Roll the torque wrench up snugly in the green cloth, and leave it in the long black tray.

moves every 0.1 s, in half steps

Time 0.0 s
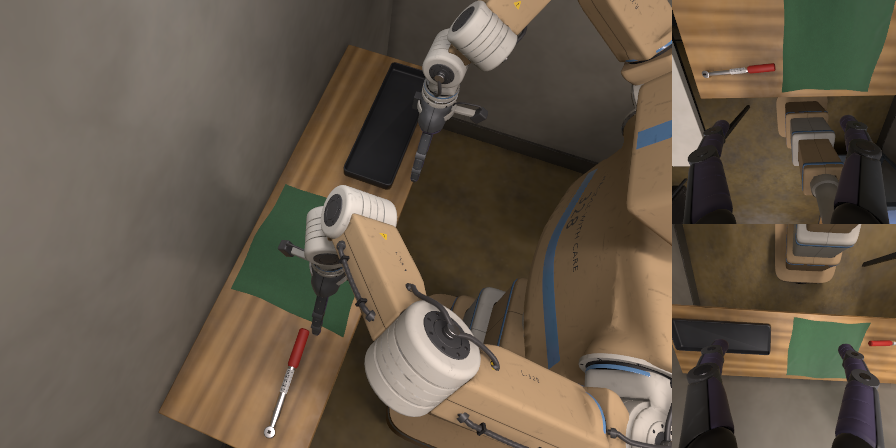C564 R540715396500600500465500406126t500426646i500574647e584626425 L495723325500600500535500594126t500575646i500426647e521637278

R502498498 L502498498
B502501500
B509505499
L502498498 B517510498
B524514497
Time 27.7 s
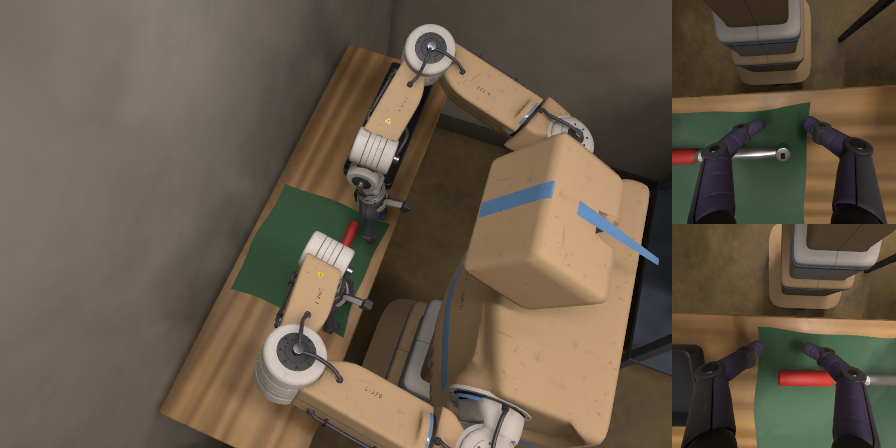C564 R521781383515599493462499407044t500469646i500530646e540687425 L500781331516598494462501408044t500530646i500470646e482690286

hold
hold
hold
hold
R504516496 L502516500
R504534496 L504534502
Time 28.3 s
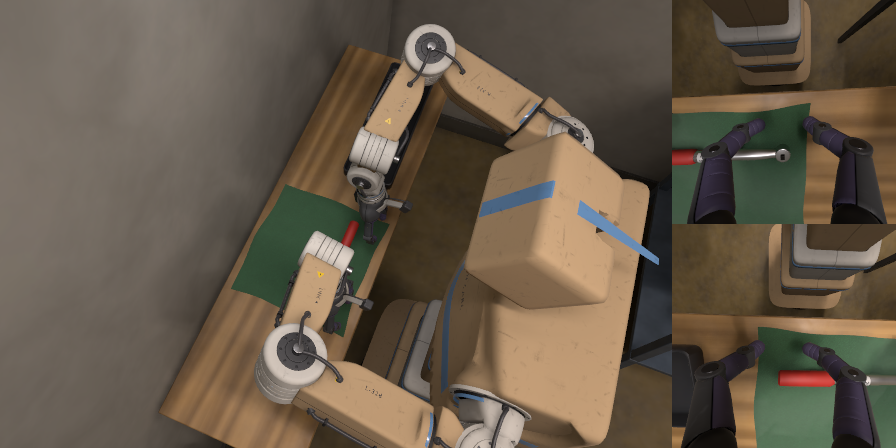C564 R521782382515599493462499407044t500469646i500530646e539688425 L500782331517598494462501408044t500530646i500470646e482691287

R504538496 L504538502
R502528498 L502530500
R504520498 L504520500
R502514494 L504512502
R496506480 L510506516
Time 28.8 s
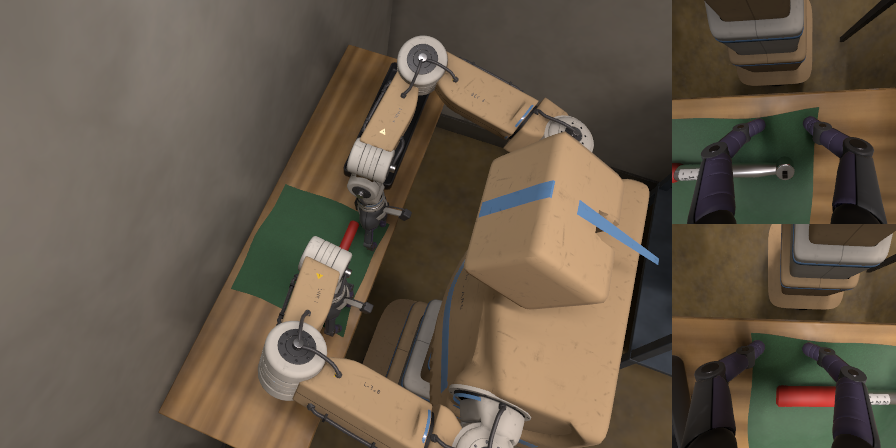C564 R521790382516599493462499407044t500469646i500529646e538693424 L500790332517598494462501408044t500531646i500470646e482696289

R489504466 L515504530
R490504472t500505500i500496501 L512504526t500496501i500504501
R496504488498500500500t500505500
Ri500497501 Li500503501
Rt500505500i500496501 Lt500494500i500504501
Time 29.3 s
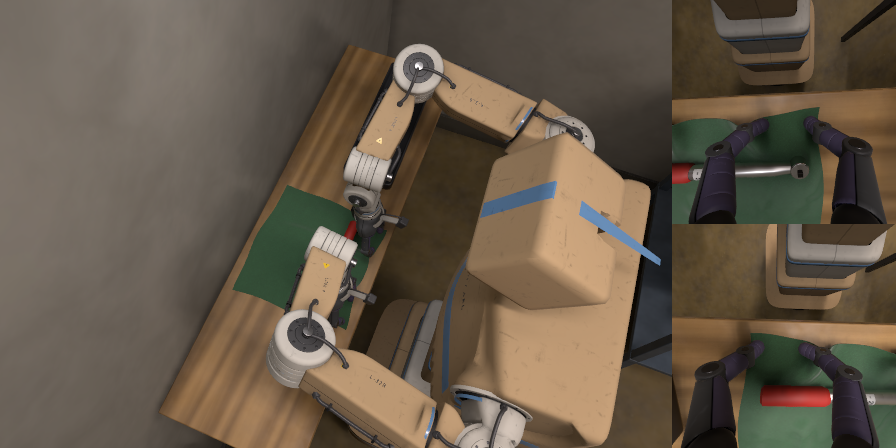C564 R519790378516599494462500407039t500469646i500525646e535694420 L502789336516598493462500408040t500531647i500475646e484697293

Rt500505500 Lt500494499i500505500
Ri500496500 Lt500494499i500505500
Rt500506500i500495500 Lt500494500i500505500
Ri500495500 Li500505500
Lt500496500
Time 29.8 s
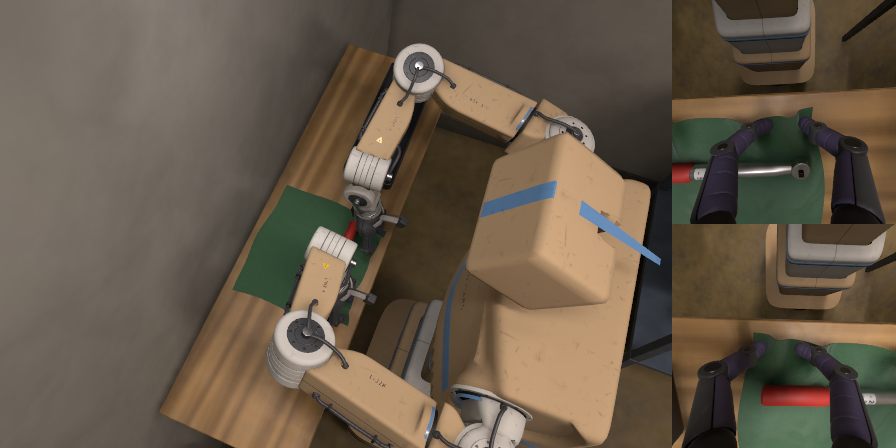C564 R519789378516599494462500407032t500471646i500519646e535694420 L502789337516598493462500408028t500525646i500481646e484697293

Rt500506499i500496500 Lt500495500i500504500
Ri500496500 Lt500495500i500504500
Ri500496500 Li500504500
Rt500505500i500496501 Lt500495500i500504500
Ri500497501 Lt500495500i500504500
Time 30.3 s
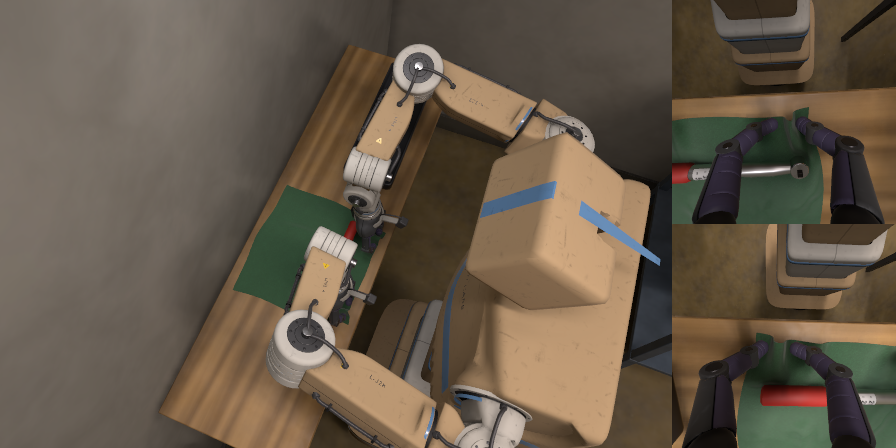C564 R519790378516599494462500407024t500474646i500514646e535694420 L502790336516598493462500408019t500521646i500486646e484697293

Rt500500501i500496501 Li500504500
Rt500499500i500496500 Lt500495500i500504500
Ri500495500 Li500504500
Ri500495500 Lt500496500i500504500
Ri500495500 Lt500496500i500504500
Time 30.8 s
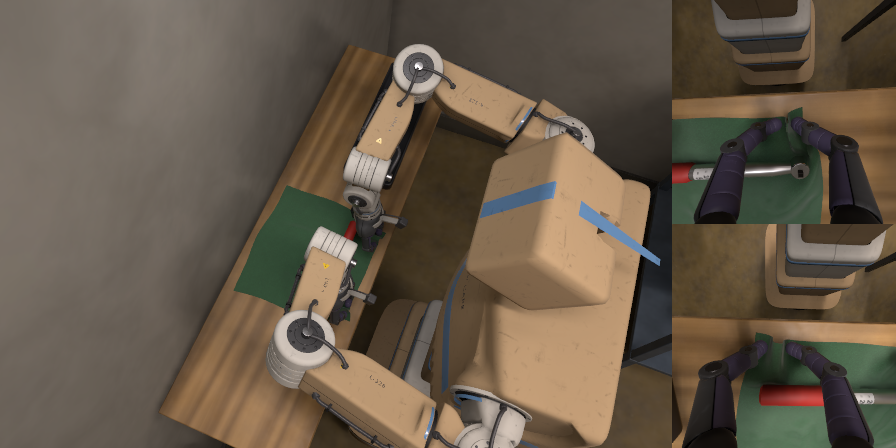C564 R519790377516599493462500407020t500473646i500509646e535694420 L502790336516598493462500408010t500516646i500490646e484697293

Ri500498500 Lt500496500i500499500
Rt500510497i500488494 Lt500496500
Rt500519494i500476487 Lt500496500
Rt500526490i500469480
Ri500477485 Lt500497501
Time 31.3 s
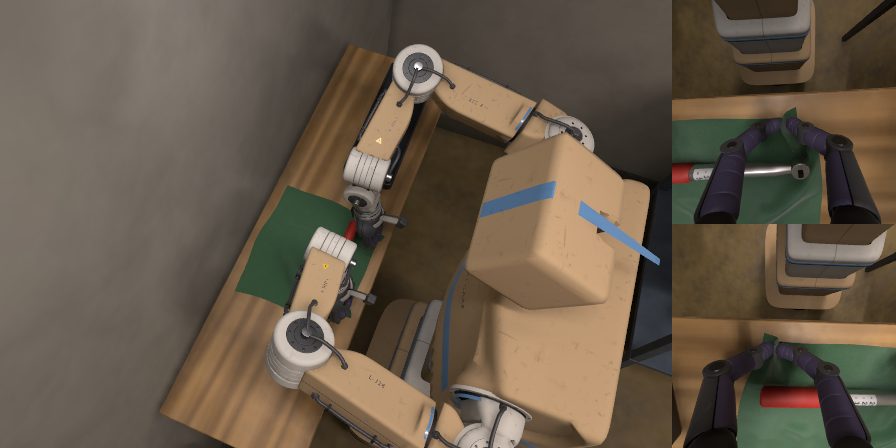C564 R519790378516599493462500407000t500481644i500497641e535694420 L502790337516598494462500408003t500510645i500490646e484697293

Rt500518493 Lt500497501
Lt500497501
Rt500519493 Lt500496500
Lt500496500
Lt500501500
Rt500519492i500477485 Lt500492496i500513494
Lt500484491i500526487
Lt500478487i500533480
Li500532481
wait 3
R494480504494500500500 L496482500504500496500
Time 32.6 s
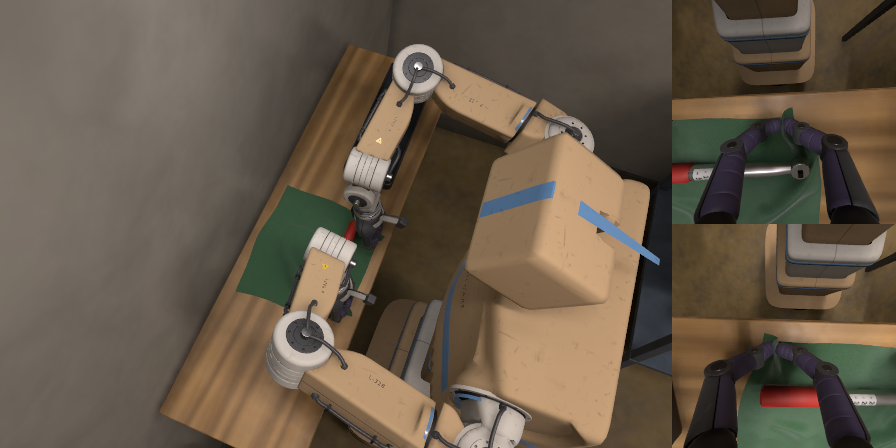C564 R519790378516599493462500407000t500481644i500497642e535694420 L502790336516598494462500408000t500506645i500490645e484697293

R482460510488500500500 L484462502510500492500
R466454517482498500500i500476484 L466454509512500488500
R460462519482498498500t500514495i500483490 L458462513512500486500t500484491i500525487
R470476515488500500500t500508498i500491496 L470478511t500490495i500516493
Rt500507498i500492496 L490492502504500498500t500490496i500515494
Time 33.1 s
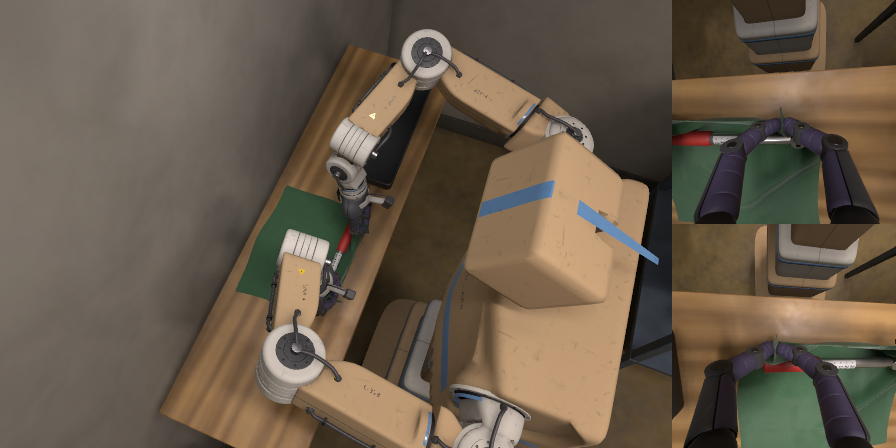C564 R511781381516597481463488408000t500481645i500498643e539690426 L494781339525597502462512408000t500506645i500490646e481693287

Rt500508498 Lt500490496
Ri500491495
hold
Rt500509497i500490495
hold
L504500498
hold
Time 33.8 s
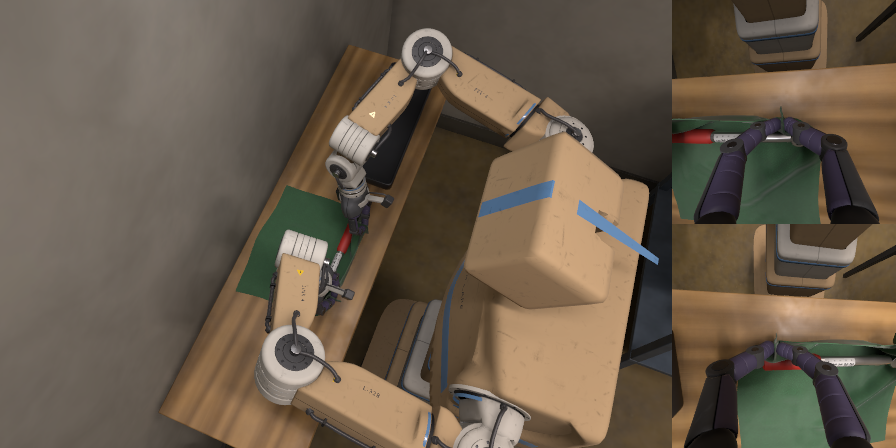C564 R511781381516597481463488408000t500481645i500498643e539690426 L494781339525597503462512408000t500506646i500490646e481694286

hold
hold
hold
hold
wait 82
R478498508490498496500e494500492 L478498508504500492500
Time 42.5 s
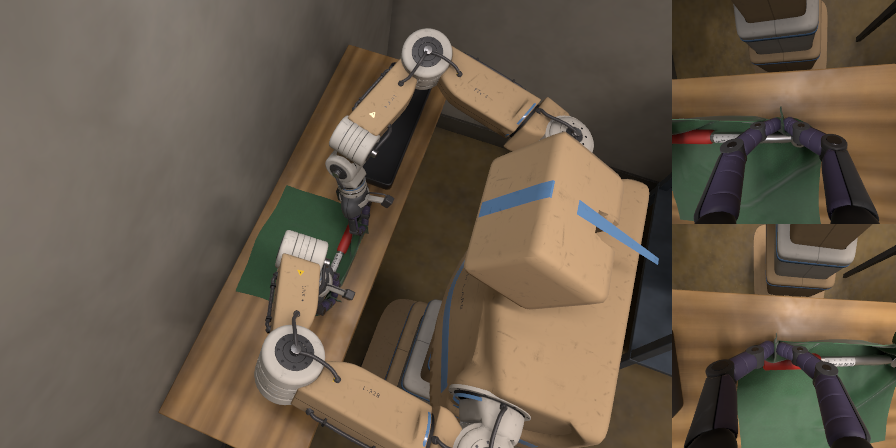C564 R511781381517597480463487408000t500481645i500498643e539690426 L494782340526597503462513408000t500506646i500490646e481694287

R456500519482498494500 L454498517510502484500
R450506521482498498500 L450506517510502486500
R462512517488500500500i500490495 L460512513508502490500
R480508508494500500500t500507498i500497498 L480506506506500496500t500496497i500510495
Rt500502500i500510502 L496500500t500506500i500500499
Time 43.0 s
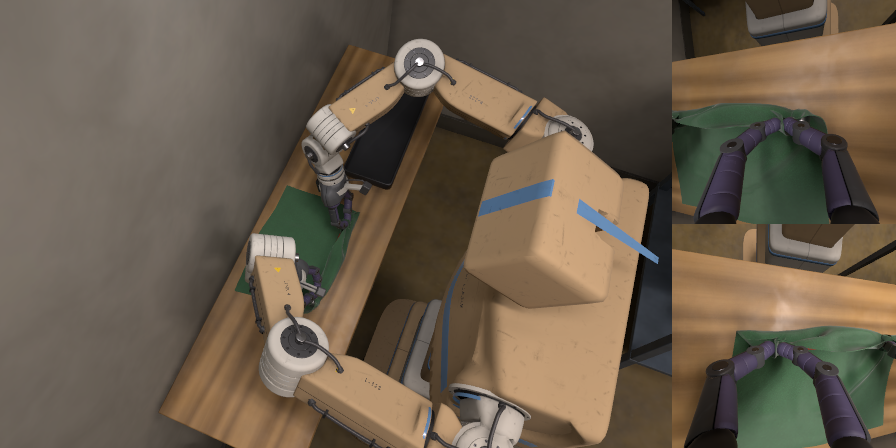C564 R501783386519593469463478410001t500482645i500500644e537693423 L484783344536593509463523410000t500507645i500490646e482697290

Rt500499501i500519503 Lt500513500i500492500
Rt500497501i500520502 Lt500514501i500490501
Rt500495502i500514502 Lt500514502
Ri500506500 Lt500513503i500496501
Rt500494502 Lt500513503i500499500
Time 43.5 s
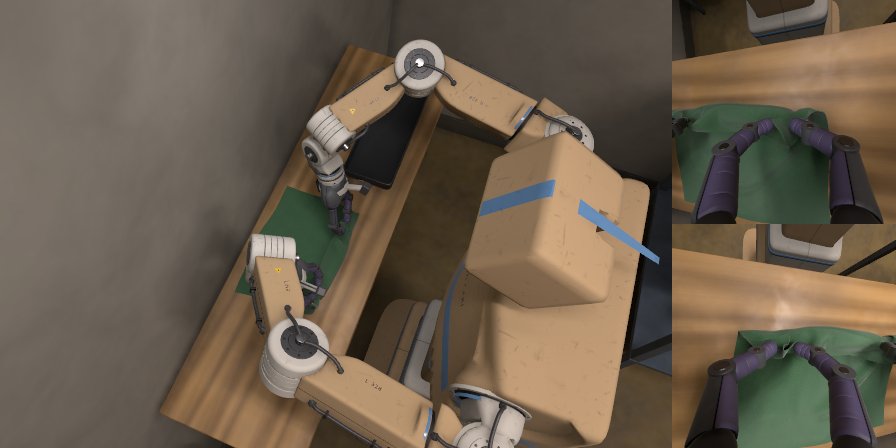C564 R501783386519593469463477410019t500484645i500519646e537693423 L484783344535593509463523410017t500515644i500481647e482697290

R502502498502500502500t500493503 L500502494498500502500t500513504
R488504504512502506500 L486506500496498512500t500513504
R474510508520504510500t500492503 L472510506492496522500t500514504
R482520504522504508500 L480522502488496520500t500515504
R498526498518502504500t500499500 L498530500488498514500t500511503
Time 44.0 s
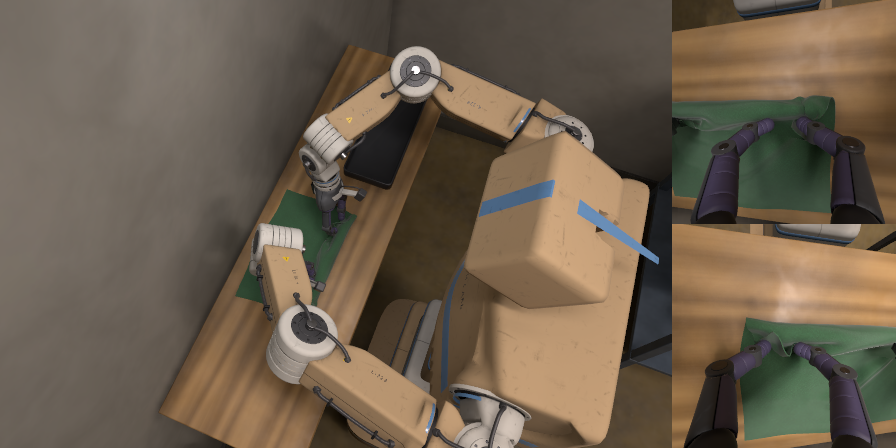C564 R497786387514597481463487408027t500476648i500519646e535693419 L480786345524597504463513408028t500526647i500481647e485697295

R516522492512500496500t500503499 L516528492488500506500
R530514485508498490500t500504499i500500501 L532516485490500498500t500502501
R544506479502498488500t500503499 L546510479492500492500t500499500i500503499
R556502475498500488500 L558508475494502488500t500489497i500513496
R560502475496500486500 L562508473496502486500t500494499i500499500
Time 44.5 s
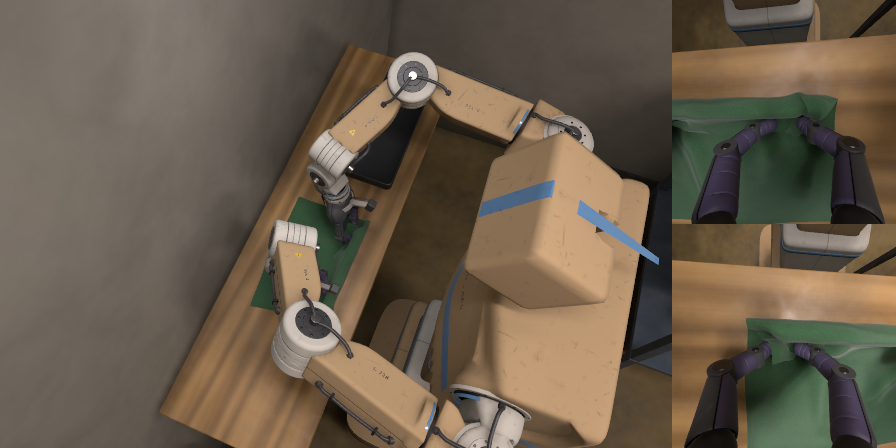C564 R506789383523596484462493408020t500481646i500518646e534695417 L489789341527596495462506408017t500520645i500487645e487699297

R558502477494498486500 L560506475496500486500t500494498i500506498e490506484
R538500483 L538502483498500490500t500501501i500493502
R518500492498500496500 L518502492t500502502
Ri500502501 Lt500504503
Rt500498501 Lt500504503
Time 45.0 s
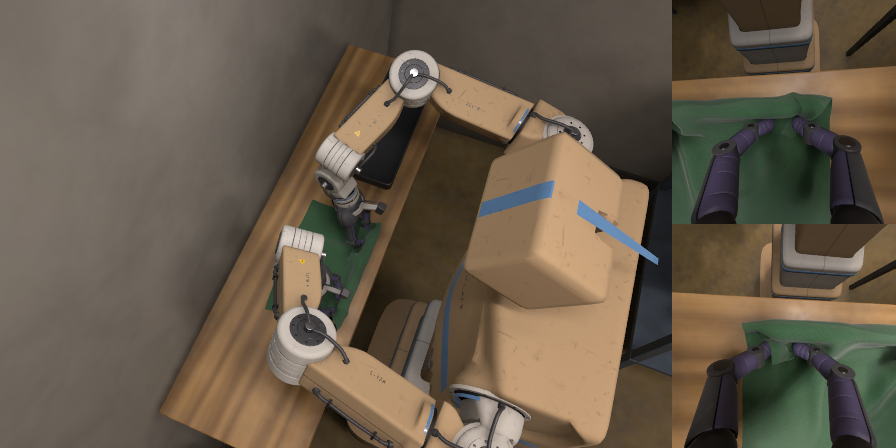C564 R512789381528594482463493408019t500482646i500517646e534696419 L495789339532594493462507408019t500517645i500482646e485699295

Ri500503501
R502490498 L504498498t500505502
R494466502t500498501 L500488496t500505502
R490452504502492506500t500505500i500496500e502462490 L496476492t500513502i500493500
R496460500504474518500t500506500i500494500e506458494 L490464490504498502500t500512501
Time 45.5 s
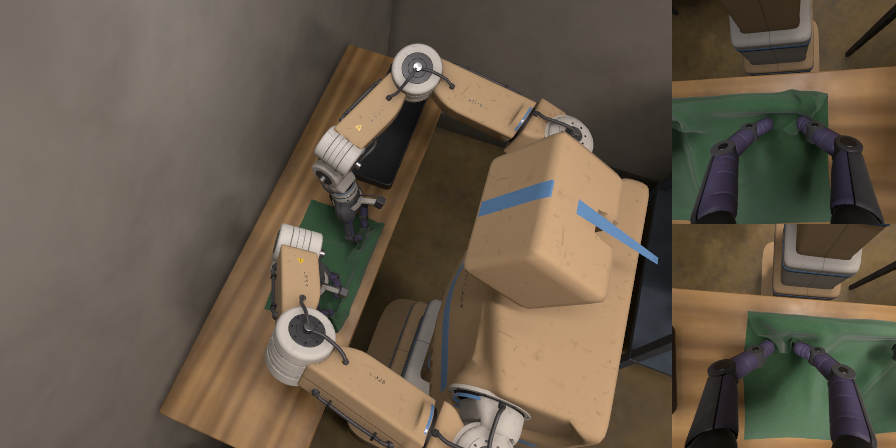C564 R511783382525595484467493406019t500482647i500518647e535692419 L494786338532594494462507408031t500526648i500478646e485697294

R502474496508458528500t500506499e510460502 L486460488508498504500t500510500
R506480494511450532500t500506500i500494500e510464500 L482464484508500506500t500501499
R506480492511448532500t500506500i500494500e510464500 L474468478508500506500t500496499
R508482488511450532500t500505500i500494500 L470476477508498504500t500495499
R508486482509452532500t500506500i500494500 L468482475508498504500
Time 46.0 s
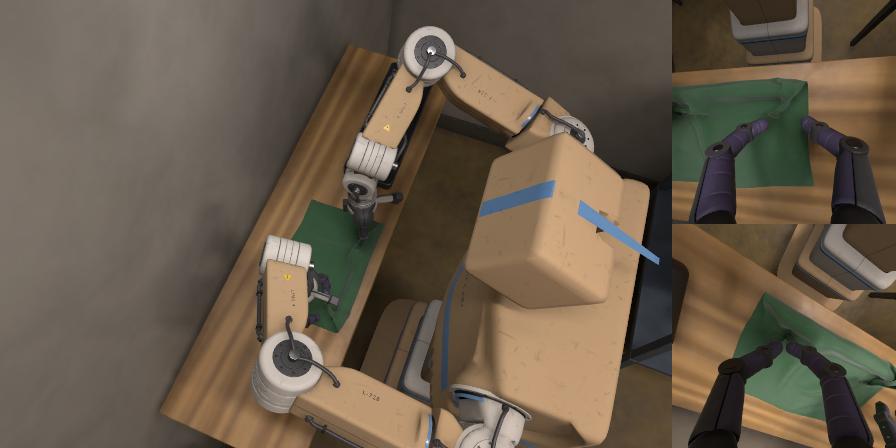C564 R511778380500600499514499401001t500491646i500509647e538682419 L487778334528596502463512408037t500527646i500474646e480691284

R510488478509450532500t500506500i500494500 L466486473508498506500
R512490478511450532500t500505500i500494500 L466486473506500506500
R512494478511450534500t500505498i500492497 L466486473506500506500
R512496478511450534500t500502499i500495498 L466486473508498506500
R510498480509452532500t500501499i500497498e496496486 L468486473508498506500
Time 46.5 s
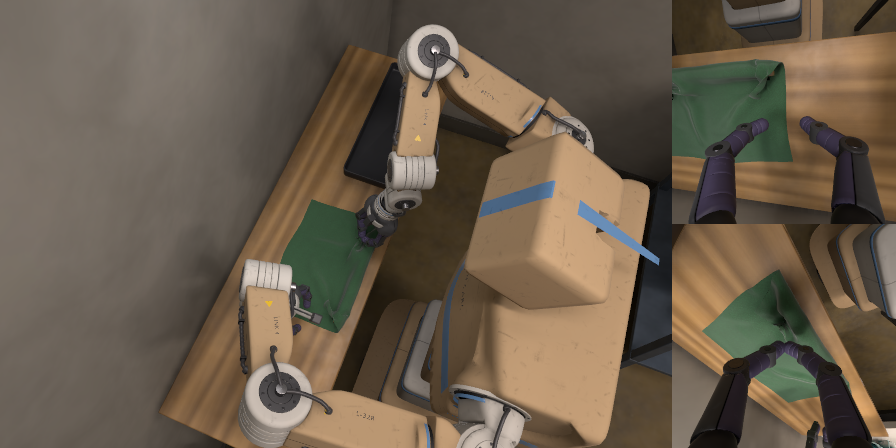C564 R513777375470595501554518418000t500494647i500507648e538678417 L477775327523597509463517409036t500527646i500474646e477688272

R510500480509450532500t500502499i500496498e494504490 L466486473508498506500
R510502484511450532500t500503499i500495498e490520496 L466486475506500504500
R510506488511450534500t500504498i500494497e490536508 L468488477506500504500
R508510494509450534500 L472488478508498506500
R506512498509452532500i500494498 L476488480508498506500
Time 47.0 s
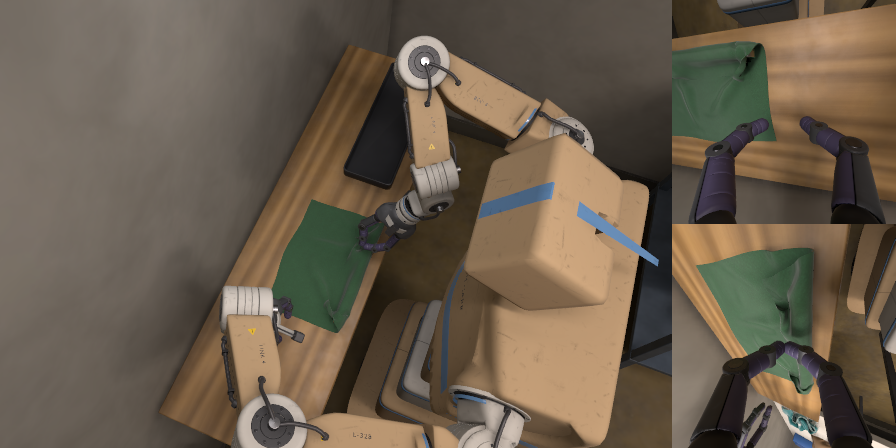C564 R513779371445583488576544452000t500494646i500507647e536684417 L468772321518597516464522410036t500527646i500474646e476687262

R504510500508460528500i500494497 L484490486506500504500
R504508500506464524500 L488494490504500504500
R504504502504472520500e592618620 L494494492504500504500
R504500504502486512500
Rt500504498i500493497 L502496498
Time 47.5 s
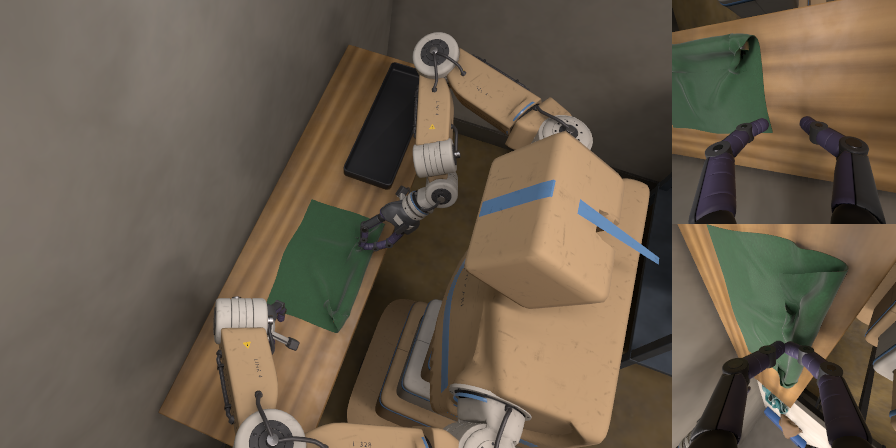C564 R514781372437574478577558473000t500494646i500507647e549707439 L465771319516597520463524410036t500527646i500474646e476687257

hold
Rt500503498i500494497
R502496498
hold
hold
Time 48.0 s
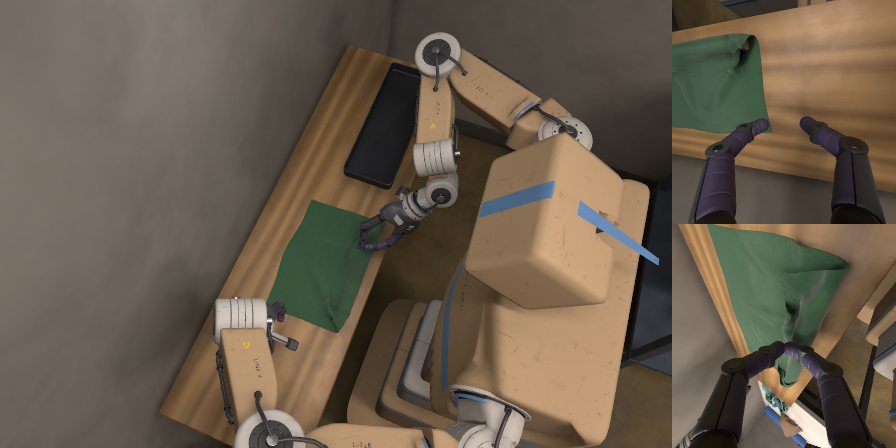C564 R514781371437574477577558473000t500494646i500506647e551708441 L465771319516597520463524410036t500527646i500474646e476687257

L502496500
Rt500503498i500495498
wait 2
R500518498t500503499
R492538500
R474530512t500502499
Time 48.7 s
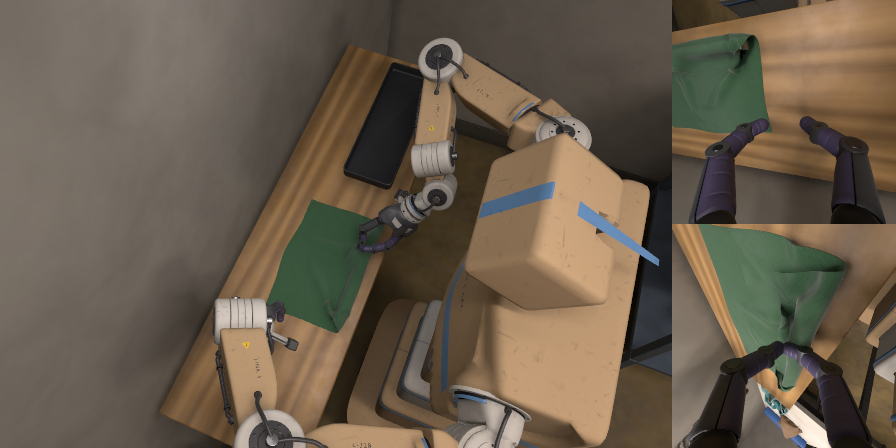C564 R512784371436574477577558473000t500491647i500502645e555715443 L465771319516597520463524410036t500527646i500474646e476686257

R456514523t500514493i500487493
R442512525t500525487i500478486
R436514527t500530484i500474481
R440516525i500474481
R450510521
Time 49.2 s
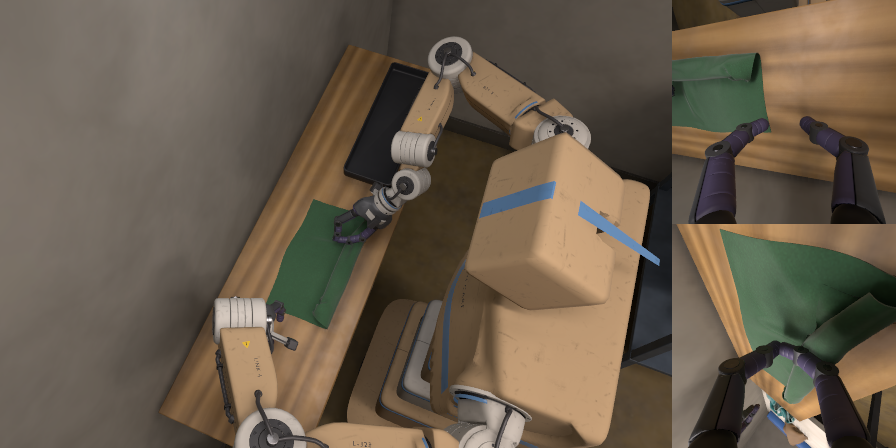C564 R498786378437574477578557473000t500491647i500500645e559716446 L465771319516597520463524410036t500527646i500474646e476687257

R482484506502500504500i500472480
R514462494t500528485i500471480
R546462479502502504500i500469479
R564480473e480482486
R546494479502502502500e482492488
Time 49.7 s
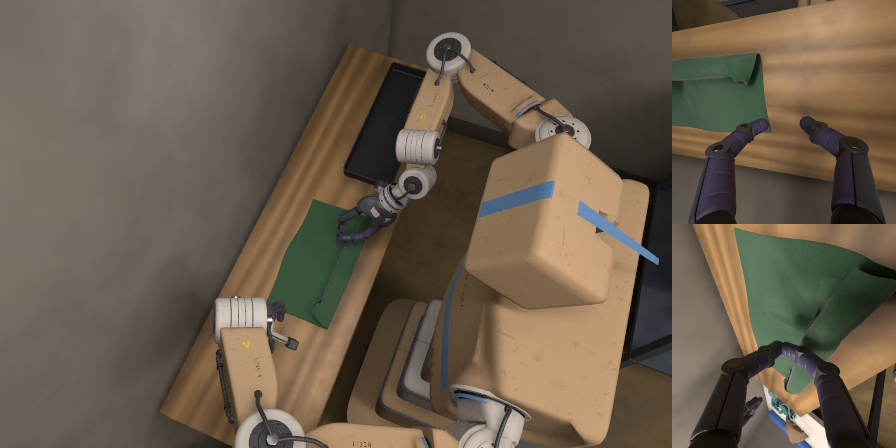C564 R503781376436574479576559473000t500493647i500502646e557713445 L465771319516597520463524410036t500527646i500474646e476687257

Rt500518490i500479487
Rt500513493i500487492
R502498498t500508496i500494497
Rt500503498i500499499
Rt500503498
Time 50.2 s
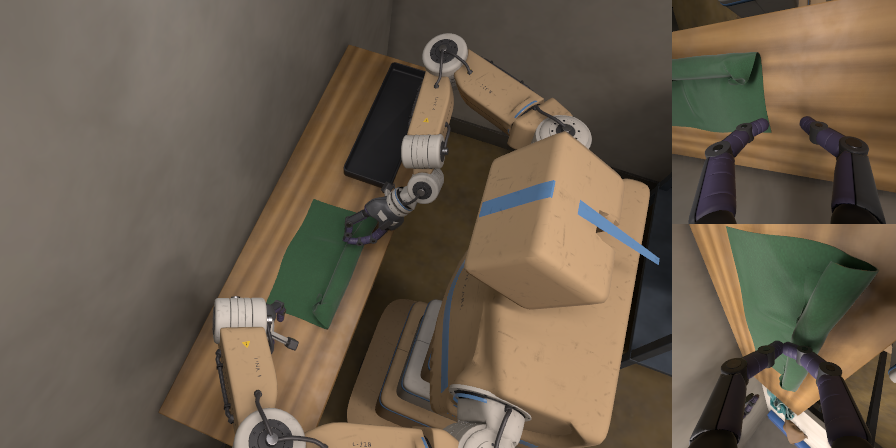C564 R505781375435573479576559473000t500492647i500505646e555712444 L465771319516597520463524410036t500527646i500474646e476686257

Ri500498499
Rt500503498
R506508498i500498499
R510526496
R498530500
R472516512t500509496i500492497
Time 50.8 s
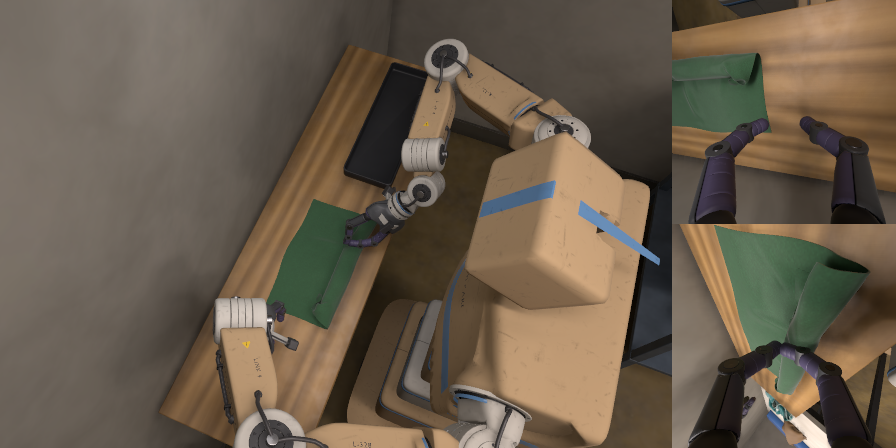C564 R505784374435573479576559473000t500489647i500501644e558717445 L465771319516597520463524410036t500527646i500474646e476686257

R450512523t500520491i500484491
R440514527t500529484i500475482 L500500500
R442516525500498500500t500530484i500475482
R446514523t500530484
R448512521
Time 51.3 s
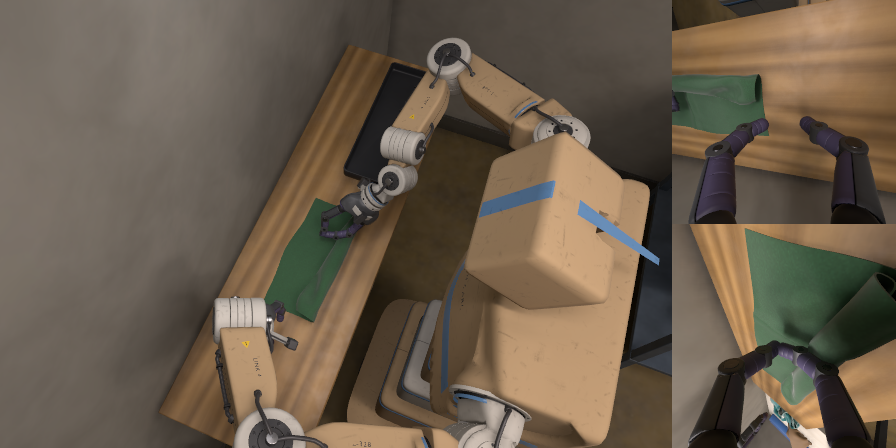C564 R490786381436574478577558473000t500490647i500499644e558717445 L465771319516597520463524410036t500527646i500474646e476687257

R448510521t500529484i500473482
R464494515502502504500
R498466502504504506500i500472481e492478498
R538454483504506506500t500529484i500471480
R577468467504508506500
